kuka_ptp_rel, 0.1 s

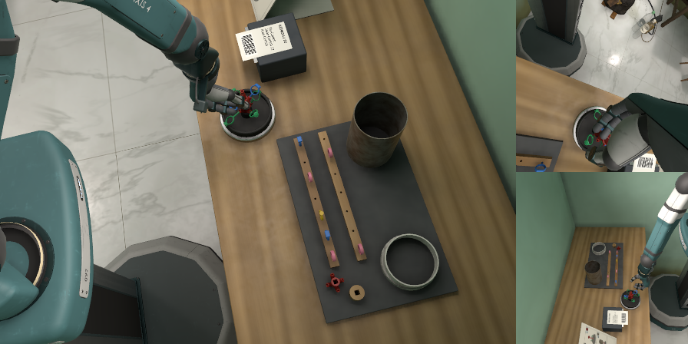R joints -43 40 119 11 -111, 413 275 142, 64 -17 -75, -64 42 -64, 22, tips 15 28 125, 24 65 125, 6 65 125. Torso joints 791. Base. Camera 418 -187 945, 1 36 -93, 97 -22 -8

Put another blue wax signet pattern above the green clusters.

PTP_REL {A1 0.51, A2 -0.01, A3 0.13, A4 -1.31, A5 3.53}
GRIP(22.6)
